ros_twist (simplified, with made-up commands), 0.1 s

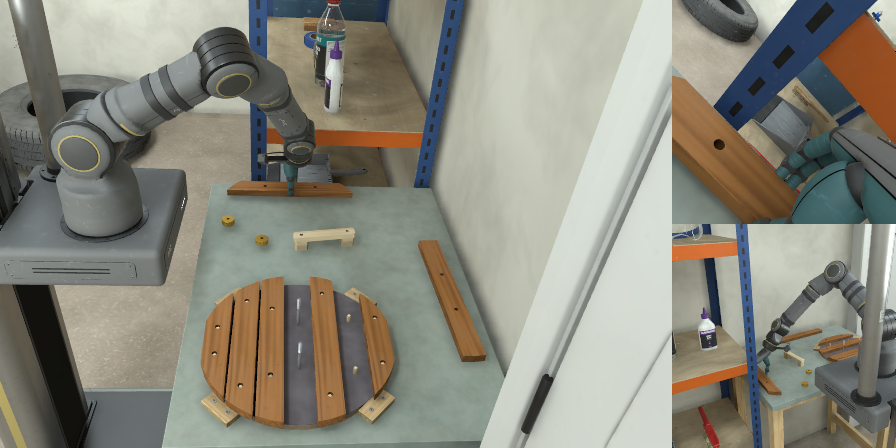R 397 306 24, -1 0 -100, 1 100 0, 36, tips 13 15 105, 18 63 105, 3 64 105. Base. Camera 379 -878 759, 9 81 -58, 100 -6 7

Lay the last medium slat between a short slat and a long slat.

twist: {linear: {x: 0.039, y: -0.185, z: 0.072}, angular: {x: 0.00, y: -0.01, z: -0.56}}
gripper: {position: 0.021}
thumb: {thumb_x: -0.005, thumb_y: -0.029, thumb_z: 0.021}
index: {index_x: -0.002, index_y: 0.032, index_z: 0.012}
middle: {middle_x: -0.003, middle_y: 0.017, middle_z: 0.006}
cmd_vel: {linear: {x: 0.000, y: 0.000}, angular: {z: 0.00}}
